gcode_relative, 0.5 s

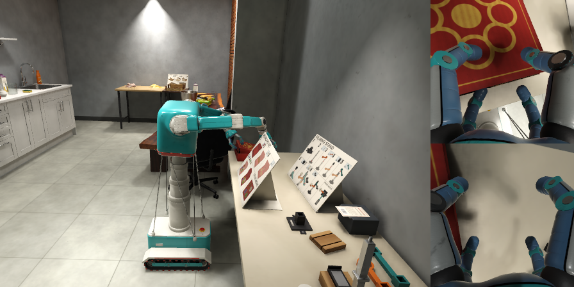R 637 29 67, 40 15 -90, 73 -65 22, 99, tips 0 -56 123, 56 0 123, 0 56 123, -56 0 123. L 418 -1 91, 56 -37 -74, 41 -65 64, 62, tips 0 37 123, 39 0 123, 0 -38 124, -36 0 123. Base. Camera 180 -1750 700, 4 95 -32, 100 -3 3

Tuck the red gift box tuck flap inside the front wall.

T1 G91 G1 X0.0 Y0.0 Z0.0 A0.0 B0.0 C0.0 S102.0
T2 G91 G1 X0.4 Y0.1 Z12.0 A0.0 B15.4 C0.0 S57.4
T2 M100 (index) 2.6 0.0 0.1
T2 M100 (middle) 0.0 -1.9 -0.7
